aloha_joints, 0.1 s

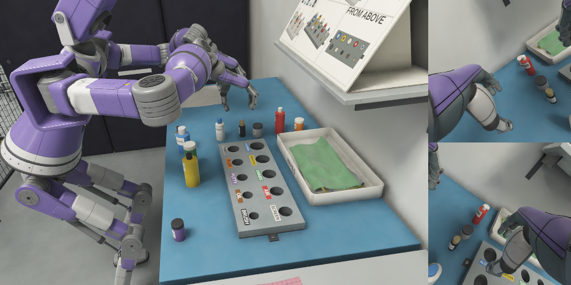R joints 125 38 -87 112 -125 82 -104, 568 -83 167, 6 0 -100, 100 -1 6, 63, tips 15 8 124, 21 86 125, 4 85 125, -13 86 122. L joints 101 36 -57 112 44 -96 58, 569 103 167, 5 0 -100, -100 1 -5, 62, tips 15 -8 124, 21 -85 125, 4 -85 125, -13 -86 122. Torso joints 357. Base. Camera 415 -996 597, 6 85 -52, 99 -11 -8
[1.763, 0.625, -0.999, 1.951, 0.774, -1.677, 1.019, 0.65, 0.015, -0.008, 0.124, 0.021, -0.085, 0.125, 0.004, -0.085, 0.125, -0.013, -0.086, 0.122, 2.178, 0.670, -1.527, 1.950, -2.185, 1.438, -1.820, 0.65, 0.015, 0.008, 0.124, 0.021, 0.086, 0.125, 0.004, 0.085, 0.125, -0.013, 0.086, 0.122, 0.357, 0.000, 0.000, 0.000]

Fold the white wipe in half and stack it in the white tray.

[1.763, 0.623, -1.000, 1.947, 0.773, -1.677, 1.018, 0.65, 0.015, -0.008, 0.124, 0.021, -0.085, 0.125, 0.004, -0.086, 0.126, -0.013, -0.086, 0.122, 2.177, 0.671, -1.527, 1.948, -2.185, 1.435, -1.822, 0.65, 0.015, 0.008, 0.124, 0.021, 0.086, 0.125, 0.004, 0.086, 0.125, -0.013, 0.086, 0.122, 0.357, -0.012, 0.035, 0.000]
